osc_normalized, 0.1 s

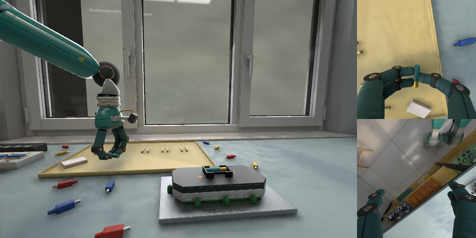R 347 -270 237, 0 0 -100, 0 100 0, 126, tips 0 -75 146, 12 74 147, -12 74 147. L 387 438 30, 2 0 -100, -92 -38 -1, 6, tips 0 12 129, 12 -11 130, -12 -11 130. Base. Head 34 6. Camera 163 52 183, 82 56 -10, 56 -83 0

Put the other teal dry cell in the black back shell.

[0.000, 0.000, 0.000, 0.000, 0.000, 0.000, -1.00, 0.000, 0.000, 0.000, 0.000, 0.000, 0.000, 0.000, 0.000, 0.000, 0.005, -0.023, 0.028, 0.004, -0.006, 0.007, 0.96, 0.000, 0.000, 0.000, 0.000, 0.000, 0.000, 0.000, 0.000, 0.000, 0.000, 0.000, 0.000, 0.000, 0.000]
